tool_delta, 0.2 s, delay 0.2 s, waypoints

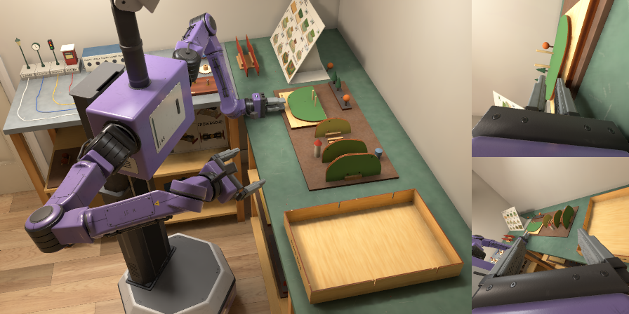R -22 828 876, 63 31 71, 59 40 -70, 94. L 120 1156 1602, 99 6 14, -6 100 0, 20. Base. Camera 2053, -4 67 74, 100 6 0

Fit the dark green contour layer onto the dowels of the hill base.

R500500500 L503489519496497491480 B500500500
